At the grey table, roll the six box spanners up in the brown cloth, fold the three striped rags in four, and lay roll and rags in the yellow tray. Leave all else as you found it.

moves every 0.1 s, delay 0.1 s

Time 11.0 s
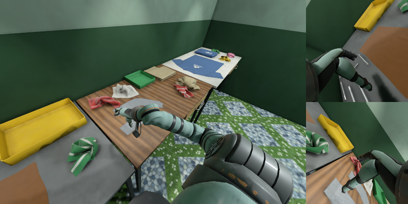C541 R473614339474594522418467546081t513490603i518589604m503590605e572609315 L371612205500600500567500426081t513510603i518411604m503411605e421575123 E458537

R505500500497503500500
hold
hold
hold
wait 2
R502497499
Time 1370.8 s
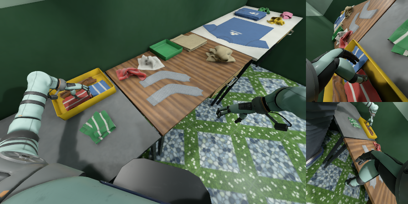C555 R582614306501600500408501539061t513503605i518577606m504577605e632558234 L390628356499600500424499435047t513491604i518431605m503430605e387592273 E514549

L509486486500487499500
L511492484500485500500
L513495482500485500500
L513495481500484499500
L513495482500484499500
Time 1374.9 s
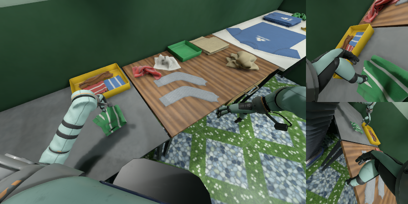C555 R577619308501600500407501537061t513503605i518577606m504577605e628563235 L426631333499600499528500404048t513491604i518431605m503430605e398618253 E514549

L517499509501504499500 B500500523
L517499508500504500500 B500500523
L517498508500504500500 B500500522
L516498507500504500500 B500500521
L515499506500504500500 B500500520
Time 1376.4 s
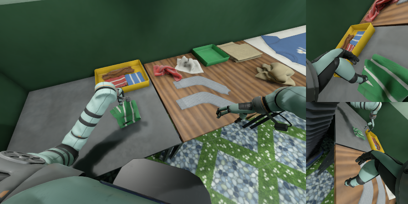C555 R581615308501600500407501538061t513503605i518577606m504577605e632558235 L452626344500600500510500401048t513491604i518431605m503430605e411615269 E514549

L500498499
hold
hold
L502500495501498500500t500498500i500501500m500501500
L504502489501496500500t500497500
L508504481502492500500t500491500i500505500m500503500
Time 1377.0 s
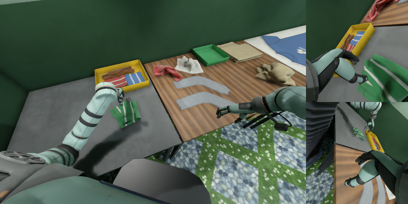C555 R581615308501600500408501538061t513503605i518577606m504577605e632558235 L453627343499600500511501401047t513491604i518431605m503430605e412615268 E514549

L512506475503489501500t500498500i500501500m500501500
L514508472503488501500t500492499i500506499m500503499
L514511471503488500500t500503500i500499500m500501500
L512513474502490500500i500499500
L510513478501492501500
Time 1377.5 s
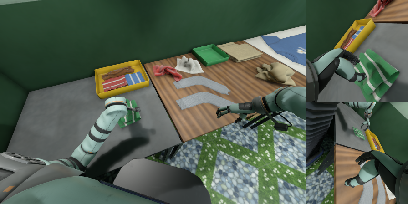C554 R581615308501600500408501538061t513503605i518577606m504577605e632558236 L459631330498600505531506405036t513484604i517436605m503433605e421622257 E514549

L508513482501494500500e506503486
L506513486500495500500e502501490
L504509490
L502505493500498500500
L501502496
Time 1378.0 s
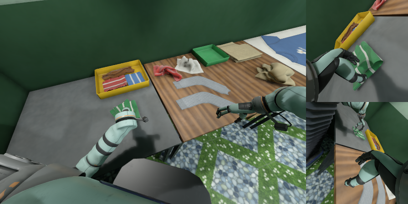C554 R581615308501600500408501538061t513503605i518577606m504577605e631558236 L464638321497600506541507409042t513488604i518433605m503433605e424623249 E514549

hold
hold
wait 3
L498499500
hold
hold
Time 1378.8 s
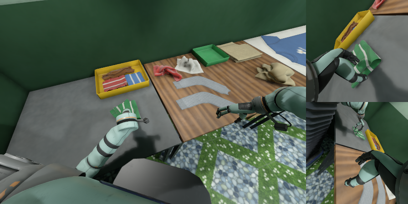C554 R581615308501600500408501538061t513503605i518577606m504577605e632558236 L464639321497600507542507409042t513488604i518433605m503433605e424624248 E514549

hold
L499500499
L499501499
L499503499
L499505499
L499506499
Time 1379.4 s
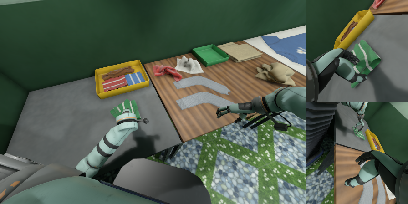C554 R581615308501600500408501538061t513503605i518577606m504577605e632558236 L464641321497600507542507410042t513488604i518433605m503433605e423623248 E514549

L499507499
L499507499
L499507499
L499506500
L500505500
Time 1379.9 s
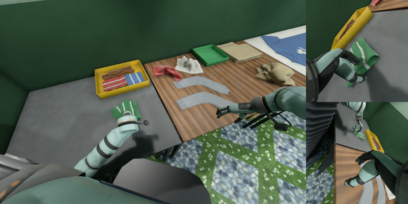C554 R581615308501600500408501538061t513503605i518577606m504577605e632558236 L464645320496600507542507409042t513488604i518433605m503433605e422623247 E514549

L500504499
L499502499
hold
hold
L499500499501500500500t500499500i500501500m500501500
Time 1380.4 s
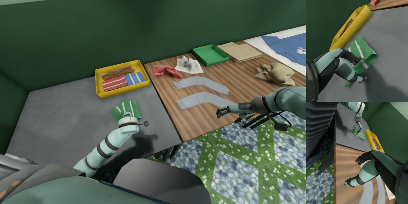C554 R581615308501600500408501538061t513503605i518577606m504577605e631558236 L464647321496600507542508409042t513488604i518433605m503433605e421623247 E514549

Lt500493500i500507500m500506500
L499500499501500500500t500489500i500511500m500511500
L499500500501500501500t500495500i500503500m500501500
L499500500501500501500t501488498i500506499m500503500
L499500500501500500500t501481495i500510497m500505498
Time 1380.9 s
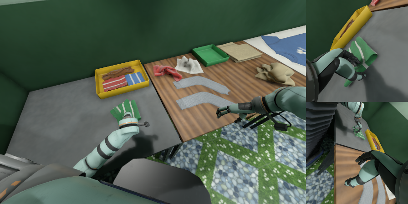C554 R581615308501600500408501538061t513503605i518577606m504577605e631559236 L464647321496600508542510410029t513482605i518441605m503440605e420623247 E514549

L499500500501500500500t502481495i500512497
Lt501487496i500509498m500506499
Lt501493498i500506499m500504500
Lt500495499m500504500
Lt500498500i500504499
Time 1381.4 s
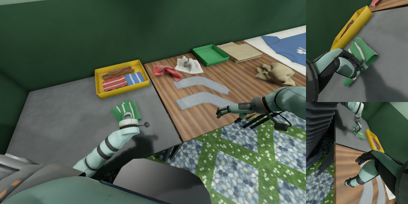C554 R581615308501600500408501538061t513503605i518577606m504577605e632558236 L464647321495599510542511410003t514464601i518451603m503447604e420623247 E514549

hold
Lt499501501i500502500m500501501
Lt499503502i500500501
Lt499504502m500500501
hold
Lm500501500
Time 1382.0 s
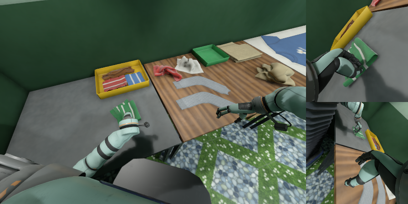C554 R581615308501600500408501538061t513503605i518577606m504577605e632558236 L464647321495599509542511410004t513467603i518451604m503449604e420623247 E514549

Lt500502500
Lt500502501i500499501
Lt500502501m500500501
L499499499t500502501
hold
Lm500501500
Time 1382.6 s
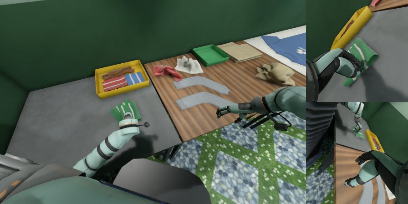C554 R581615308501600500408501538061t513503605i518577606m504577605e632558236 L464647321495599509542511410007t513470604i518451605m503449605e420623247 E514549

hold
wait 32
L499498499
L499496500t500504500i500496500m500497500
L499492500t500513501i500488501m500489501e500500503
L498489499501500500500t500519500i500482500m500483500
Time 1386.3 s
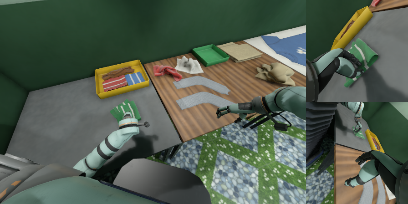C554 R581615308501600500408501538061t513503605i518577606m504577605e632558236 L464646321495599509542510410011t513472604i518449605m503448605e420623247 E514549

L496489496502500501500t500517500i500484500m500485500
L493489494504500502500m500490499
L489490491506500503500
L486492489508500503500
L485493489509500503500
